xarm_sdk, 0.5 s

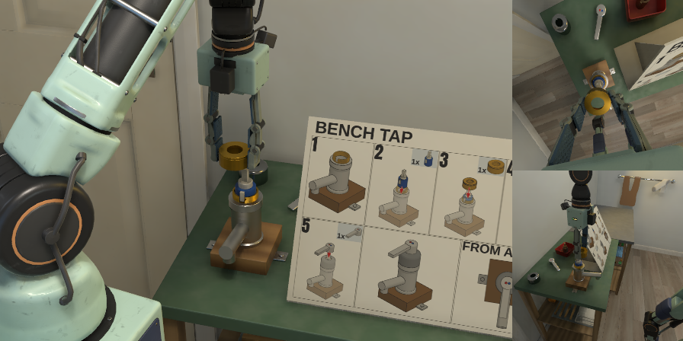R 531 9 218, 0 2 -100, 2 -100 -2, 51. Base. Camera -501 -497 918, 77 35 -54, 40 -91 -2
arm.set_servo_cartesian([530.6, 9.3, 218.3, -179.1, 0.1, 0.9])
arm.set_gripper_position(313)
base.move(0.0, 0.0, 0.0)

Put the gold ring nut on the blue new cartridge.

arm.set_servo_cartesian([549.9, 2.6, 175.5, -179.3, -0.4, 19.4])
arm.set_gripper_position(253)
base.move(-0.2, 0.1, 0.0)
